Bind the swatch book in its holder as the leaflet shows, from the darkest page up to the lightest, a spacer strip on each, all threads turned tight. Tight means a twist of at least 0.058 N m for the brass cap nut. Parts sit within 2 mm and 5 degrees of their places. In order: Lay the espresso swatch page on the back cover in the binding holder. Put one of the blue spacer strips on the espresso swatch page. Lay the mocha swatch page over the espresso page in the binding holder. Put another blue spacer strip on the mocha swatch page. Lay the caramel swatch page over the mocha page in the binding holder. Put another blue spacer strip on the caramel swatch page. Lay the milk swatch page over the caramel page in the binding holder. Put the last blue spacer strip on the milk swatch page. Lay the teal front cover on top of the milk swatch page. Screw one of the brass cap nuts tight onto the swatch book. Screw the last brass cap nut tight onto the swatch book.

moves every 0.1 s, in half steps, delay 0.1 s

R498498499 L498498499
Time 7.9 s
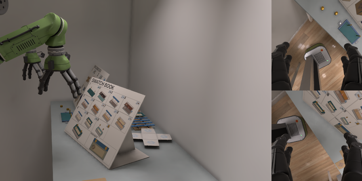C513 R433561500504599513597499478126t518426647i518574647m482574647r482426647e363526465 L362573621511599505585493448126t518574647i518426647m482426647r482574647e338535546

R498492499 L498494499
R498480499e500482500 L497480497e500482500
R496466499e498468499 L497466497e500468500
R496460499e498462499 L497460500e500462500
R497468497e500468500 L497468500e500466500
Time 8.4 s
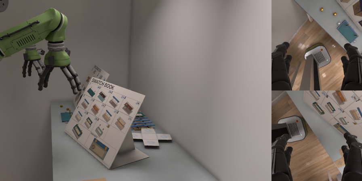C513 R433555500504599513598499478126t518426647i518574647m482574647r482426647e363520465 L362567621511599505585493448126t518574647i518426647m482426647r482574647e338529547

R498482499e500482500 L498482499e500480500
hold
hold
hold
hold
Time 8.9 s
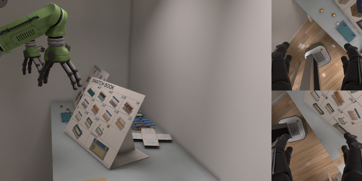C513 R433553500504599513598499478126t518426647i518574647m482574647r482426647e363518465 L362565621511599505585493448126t518574647i518426647m482426647r482574647e338526546

R506518481491494498500t500502500i500499500m500499500r500501500 L524494502t500498500i500502500m500502500r500498500
R516538463483488496500t500507500i500493500m500493500r500507500 L556490506499502502500t500493500i500507500m500507500r500493500
R524554447475482495500t500512500i500488500m500488500r500512500 L583486505499506502500t500488500i500512500m500512500r500488500
R531560437468478494500t500511500i500489500m500489500r500511500 L601480502503506500500t500489500i500511500m500511500r500489500
R534562424462472492500t500509499i500490499m500490499r500510499 L608476497504508498500t500491500i500511500m500511500r500489500e519490540
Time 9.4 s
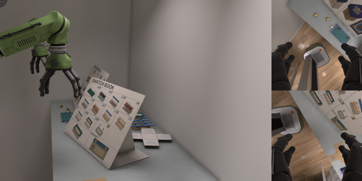C513 R437562491506600500599494489112t518436647i518564647m482564647r482436647e364520465 L376563622510599504584494446113t518564647i518436647m482436647r482564647e339525551

R539560415460468492500t500506500i500489500m500489500r500511500 L606472490503510497500t500494500i500511500m500511500r500489500e526490538
R544554406457464492500t500504500i500489500m500489500r500511500 L604468483503510497500t500496500i500511500m500511500r500489500e531486534
R548542401455460491500t500505500i500488500m500488500r500512500e501508498 L600466478504510495500t500495500i500511500m500511500r500489500e536486531
R552530402454458489500t500507500i500489500m500489500r500511500e498512493 L597464473505512497500t500493500i500511500m500511500r500489500e539484525
R555522405452458491500t500508500i500489500m500489500r500511500e499518492 L595462466505514497500t500492500i500511500m500511500r500489500e540482521
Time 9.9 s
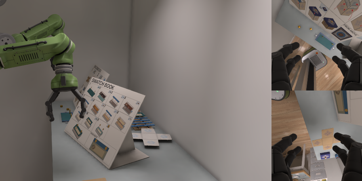C513 R450576467518592466597490524086t518446647i518548647m482548647r482452647e365524464 L404555619511599507579495439087t518554647i518452647m482452647r482548647e347521561

R558508408451456492500t500509500i500488500m500488500r500512500e501520493 L592460460505514494500t500491500i500510500m500510500r500490500e541482514
R563496411453456494500t500509500i500488500m500488500r500512500 L590458453507516492500t500491500i500505500m500505500r500495500e540482508
R563486420453456494500t500509500i500488500m500488500r500512500e502508494 L585456447507516492500t500491500i500504500m500504500r500496500e543492505
R564478426453456494500t500509500i500488500m500488500r500512500e500500494 L579454441507516492500t500492500e544496504
R564468431453456494500t500511500i500488500m500488500r500512500 L572454435507518492500t500494499i500514498m500514498r500486498e539492497
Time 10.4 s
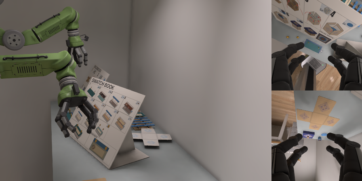C513 R467576443541570442579505562055t518460647i518531647m482531647r482469647e366528462 L429545607516598511570497428062t518541647i518462647m482462647r482538647e358517565

R566460438453456494500t500512500i500487500m500487500r500513500 L567454428508520491500t500499500i500501500m500501500r500499500
R564454447451456495500t500512500i500494500m500494500r500506500 L559454422509522489500t500499500
R563448451451456495500t500512500i500494500m500494500r500506500 L553456416508522488500
R559444459450456494500t500509500i500498500m500498500r500502500 L547458411508524488500
R557440464450458494500t500508497i500485495m500485495r500515495 L542460407508526488500
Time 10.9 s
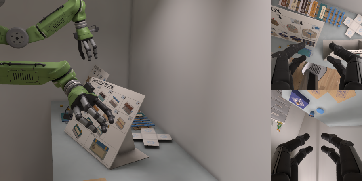C513 R486564428567542439550535579024t518478647i518518647m482518647r482482647e367529459 L447533587526595514554498416056t518537647i518465647m482465647r482535647e366514561

R553436472449458495500t500502500i500499500m500499500r500501500 L534464402507526485500
R549434476449460495500t500504499i500495498m500495498r500505498 L525470400507528482500
R543434481450460494500t500512496i500486494m500486494r500514494 L516480395507530482500
R536432486450460494500t500502501i500504501m500504501r500496501 L510488396507530482500
R528430489448460493500t500498502 L503506398506530481500
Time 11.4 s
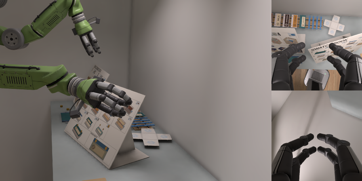C513 R500547423589514456523569568000t518489644i518505643m482506643r482494643e368530454 L456525559543589513530499405056t518537647i518464647m482464647r482536647e367515554

R522434493453462494500 L498518407503530481500
R511458496470476495500 L496516444502518489500
L497506482
L497502500498502499500
hold
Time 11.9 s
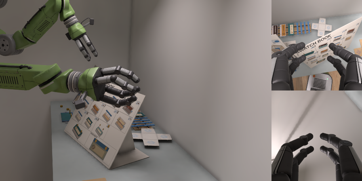C513 R505537422596501474513585551016t518484647i518516646m482516646r482484646e368528450 L456528543554584508514500401056t518537647i518464647m482464647r482536647e362522550

hold
hold
hold
R496496499
R496494499 L497496500
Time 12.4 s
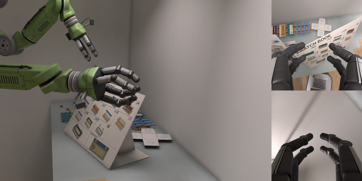C513 R505536422596501474513585551016t518484647i518516646m482516646r482484646e368529450 L456528543554584507514499401056t518537647i518464647m482464647r482536647e361522550

hold
hold
hold
L497500500
R497486500490494499500 L495516490500506497500
R500462497469480497500 L492550467502518489500
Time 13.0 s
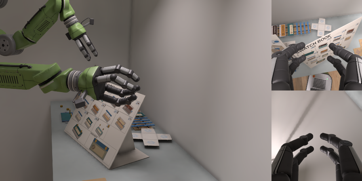C513 R505536422597500474513586550016t518484647i518516646m482516646r482484646e368528450 L456528543554584507513499401056t518537647i518464647m482464647r482536647e362522550

R498444496453468494500 L491572458503524484500
R491438495447466491500 L491572471502520486500
R483444496446468493500 L495552488501514490500
R477452496443470493500 L497528497
R471460494441472495500
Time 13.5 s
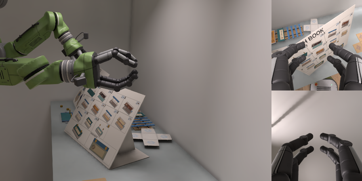C513 R502521421599490506510599505016t518484647i518516646m482516646r482484646e367525444 L455544536563577498497500400056t518537647i518464647m482464647r482536647e350533552

R465470491442472497500
R458478488440474499500
R453488484442476500500
R447494479442476503500
R441502473441476505500 L496498502
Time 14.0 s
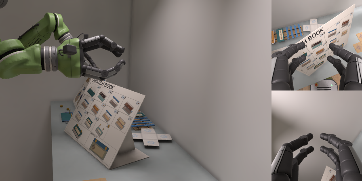C513 R491517418595501532515588455016t518484647i518516646m482516646r482484646e366524438 L455544536563577498497500400056t518537647i518464647m482464647r482536647e350533552

R436508467439478506500
R432514460441480510500
R425518452440480515500
R418520445439480516500
R413524439442482519500
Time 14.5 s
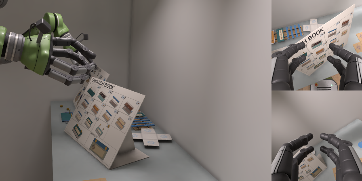C513 R472522406586531541520554418016t518484647i518516646m482516646r482484646e362520432 L455544536563578498497500400056t518537647i518464647m482464647r482536647e350533552

R410524433445484521500
R408520432449486522500
R408518432454488523500
R408516435456488523500
R414512440462490523500
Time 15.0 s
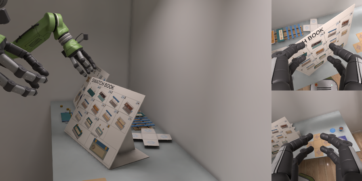C513 R450529389574561530523520405016t518484647i518516646m482516646r482484646e359517428 L455544536563577498497500400056t518537647i518464647m482464647r482536647e350533552

R424508448469494521500
R434504457474496518500
R454500471481496513500
R478498489
R494498498497500503500
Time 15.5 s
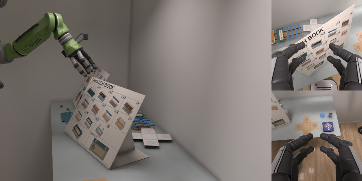C513 R433531377562576517527500404016t518484647i518516646m482516646r482484646e356514426 L455544536563577498497500400056t518537647i518464647m482464647r482536647e350533552

hold
hold
R499498504
hold
L497500503
L499500504
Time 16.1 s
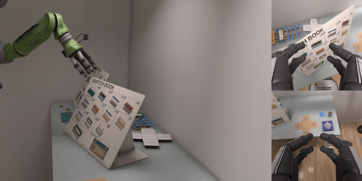C513 R433531376561577517527500404016t518484647i518516646m482516646r482484646e356514426 L455544536563578498497500400056t518537647i518464647m482464647r482536647e350533552

hold
hold
hold
B502502502
B507507507
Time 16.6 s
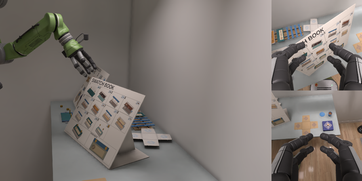C513 R433531376561577517527500404016t518484647i518516646m482516646r482484646e356514426 L455544536563577498497500400056t518537647i518464647m482464647r482536647e350533552

B516515516
B525524525
B532532532
B538538538
B543542543
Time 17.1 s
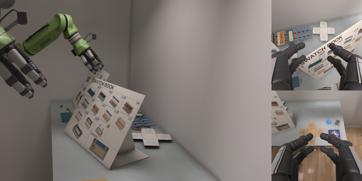C513 R454531397560577522535500406016t518484647i518516646m482516646r482484646e371514438 L463543558563577504506500400056t518537647i518464647m482464647r482536647e356533563

R500498503 B545545546
B545546546
B544545545
B542541542
B537537538
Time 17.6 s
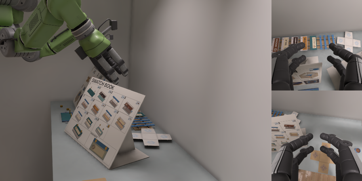C513 R495531447555577532550500413016t518484647i518516646m482516646r482484646e405513472 L477544607561578514522500403056t518537647i518464647m482464647r482536647e369533593

B532532533
B525524525
B517515517
B507507508
hold
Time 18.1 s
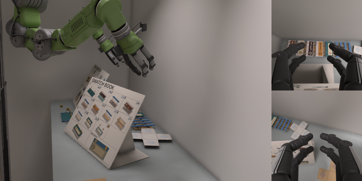C513 R514531479552577536558500419016t518484647i518516646m482516646r482484646e424513497 L480544637560578520532500405056t518537647i518464647m482464647r482536647e375533613

hold
hold
hold
hold
hold
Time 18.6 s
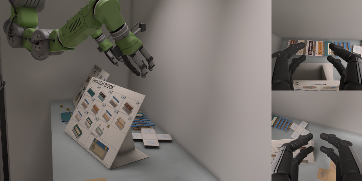C513 R513531477552577537558500419016t518484647i518516646m482516646r482484646e424513497 L479544634560577520532500405056t518537647i518464647m482464647r482536647e375533613

hold
hold
hold
E495500
R498498501 L498500501 E474501
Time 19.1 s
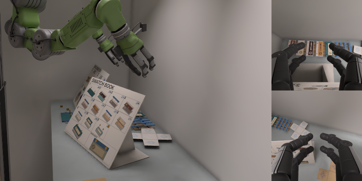C513 R513531478552577537558500419016t518484647i518516646m482516646r482484646e424513497 L480544635560577520532500405056t518537647i518464647m482464647r482536647e375533614

E442501
E408502
E385502
E379502
E391502
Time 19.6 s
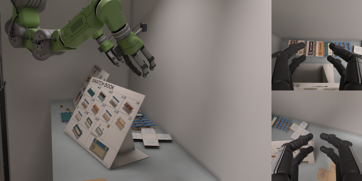C513 R514531478552577537558500419016t518484647i518516646m482516646r482484646e425513497 L480544636560578520532500405056t518537647i518464647m482464647r482536647e375533614

E420502
hold
hold
hold
hold
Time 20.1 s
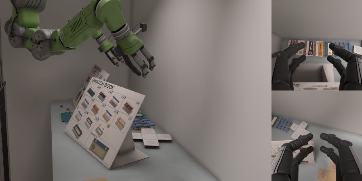C513 R514531478552577537558500419016t518484647i518516646m482516646r482484646e425513497 L480544635560577520532500405056t518537647i518464647m482464647r482536647e375533614

hold
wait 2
R498488525499498502500t500495500i500505500m500505500r500495500
R498478550496494505500t500489500i500511500m500511500r500489500e504496518
R499480578494492506500t500485500i500515500m500515500r500485500e504506527 Le502500501
R498488601496492507500t500483500i500518500m500518500r500482500
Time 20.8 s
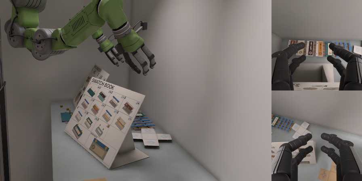C513 R514529483550578537560500420025t518479647i518520646m482520646r482480646e425513499 L480544635560577520532500405056t518537647i518464647m482464647r482536647e375533614

R497494611496494505500t500487500i500514500m500514500r500486500
R495496610496494505500
R494500608496494505500
R492502607498494506500
R492504607499494504500
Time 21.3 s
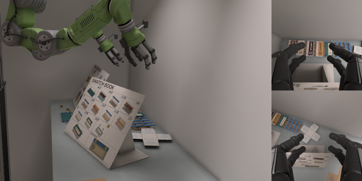C513 R513528513543583535564500423061t518462647i518538647m482538647r482462647e422514512 L480544636560577520532500405056t518537647i518464647m482464647r482536647e375533614

R491506609499494504500
R489506608497494503500
R488508608
R486510607499498502500
R484512606
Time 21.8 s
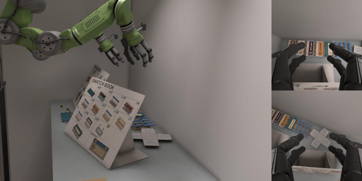C513 R511531543539585535567500426061t518461647i518538646m482538646r482462646e419516520 L480544636560578520532500405056t518537647i518464647m482464647r482536647e375533614

R482514604500498500500
R478518604
R475520601503500497500
R469524599506504496500
R460530594509508492500
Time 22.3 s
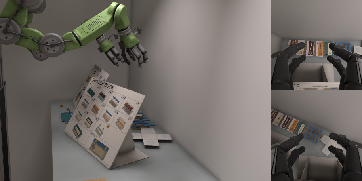C513 R506535568539585535568499426061t518461647i518539646m482539646r482462646e417518525 L480544636560578520532500405056t518537647i518464647m482464647r482536647e375533614

R455538584509512490500
R456540557511514487500
R461538527511514487500
R476524509507508492500
hold
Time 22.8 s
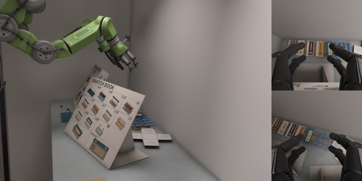C513 R496545587551578536559500419061t518461647i518539646m482539646r482462646e406526524 L480544636560578520532500405056t518537647i518464647m482464647r482536647e375533614

hold
hold
hold
hold
hold
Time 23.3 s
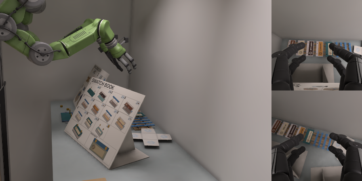C513 R496546587552577537558500419061t518461647i518539646m482539646r482462646e404527524 L480544636560578520532500405056t518537647i518464647m482464647r482536647e375533614

R496500499
hold
hold
hold
B501499504
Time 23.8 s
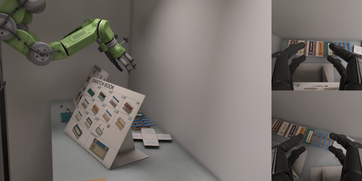C513 R496546587552577537558500419061t518461647i518539646m482539646r482462646e404527524 L480544636560577520532500405056t518537647i518464647m482464647r482536647e375533614

B505497515
R498498499 B511494530
B516491545
B520488557
B523486566
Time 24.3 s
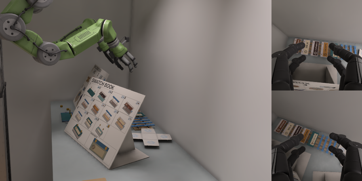C513 R497546603547577543568500427061t518461647i518539646m482539646r482462646e416527528 L475544649557577528544500410056t518537647i518464647m482464647r482536647e376533614

B525486570
B526486571
B524487568
B521488561
B517490550
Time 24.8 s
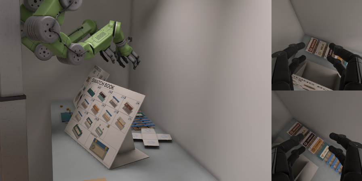C513 R498546631535577553583500445061t518461647i518539646m482539646r482462646e433527538 L466544671549578540563500422056t518537647i518464647m482464647r482536647e376533613

B513493536
B507496520
hold
hold
hold
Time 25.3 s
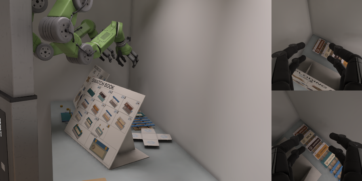C513 R496546642530577556588500452061t518461647i518539646m482539646r482462646e441527545 L460544679545578544570500429056t518537647i518464647m482464647r482536647e376533613

hold
hold
hold
R499504499499492501500 L506480506500504500500t500495500i500505500m500505500r500495500
R493508499496482501500 L510456513501510499500t500489500i500511500m500511500r500489500
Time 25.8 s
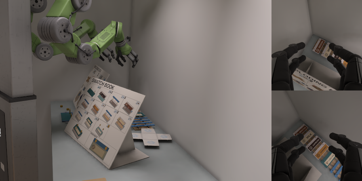C513 R496546642529578556589500454061t518461647i518539646m482539646r482462646e442527545 L461543679546578544569500428055t518536647i518465647m482465647r482535647e377532614

R492514500492474503500 L517436520501516499500t500488500i500512500m500512500r500488500
R493520504490468504500 L524428527501518499500t500487500i500513500m500513500r500487500
R492522509490466504500 L530420529501520499500t500494500i500506500m500506500r500494500
R490524510489466503500 L532420531500520500500t500490497i500514496m500514496r500486496
R487524510487464502500 L532420531501520499500t500497500i500503500m500503500r500497500
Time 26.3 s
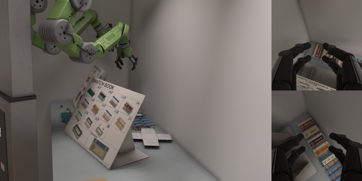C513 R494551644513583555598500478061t518461647i518539646m482539646r482462646e445526548 L467526685552577537558500418026t518521647i518479647m482479647r482521647e386525622

R486524509487464502500 L529422528500520497500t500495499i500507498m500507498r500493498
R485522507489466500500 L520434522500516497500t500485494i500521491m500521491r500479491
R483522509489466500500 L514448517501512499500t500499500i500502500m500502500r500498500
R483522509489466500500 L507470507501508499500t500491497i500512495m500512495r500488495
R485522510487464499500 Lt500507503i500489504m500491504r500509504
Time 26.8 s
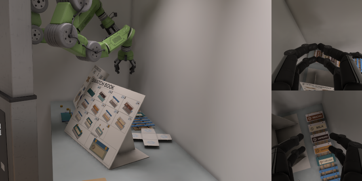C513 R490558646495588546599500511061t518461647i518539646m482539646r482462646e450524555 L474509692558576529545500411001t518510644i518493643m482492643r482508643e395513633

R485522510489466497500 L499500499500500500500i500491503
R483522512489466497500 Lt500507503i500490504
R482524510489466497500
R483522512489466494500 Lm500498501r500502501
R483522512490464493500
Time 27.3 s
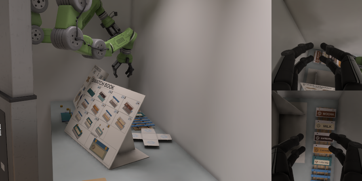C513 R485566650484594531589500545061t518461647i518539646m482539646r482462646e455522565 L474509692558576529544500410015t518516647i518484646m482485646r482515646e396512634

R483522512490464493500
R485522510490466493500
R487522510491466494500
R489522511493466493500
R490522510493466490500
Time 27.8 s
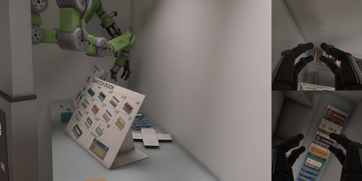C513 R481572653482597517570500572061t518461647i518539646m482539646r482462646e457520574 L474509692558576529544500410016t518516647i518484646m482484647r482516647e396512634

R492522509493466490500
R494522509494466492500
R497520509494464492500
R502518507496464490500
R504518504496466490500
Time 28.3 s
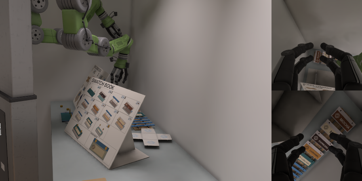C513 R480578655486599507545501589061t518461647i518539646m482539646r482462646e457520580 L474509692558576529544500410016t518516647i518484646m482484647r482516647e396512634

R507516501498466490500
R510514501500464492500
R514514500500464492500e503512514 Le501498501
R524520498498464493500
R534532497498464493500
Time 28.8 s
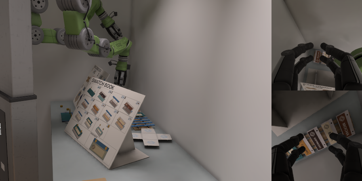C513 R483583656493600501514500599061t518461647i518539646m482539646r482462646e457521584 L474509692558576529544500410016t518516647i518484646m482484647r482516647e396512634

R540536497501464493500
R538542492501464493500
R532552493501464493500e507506501 Le506506506
R527564493503466494500 L499498496
R517564494501476496500
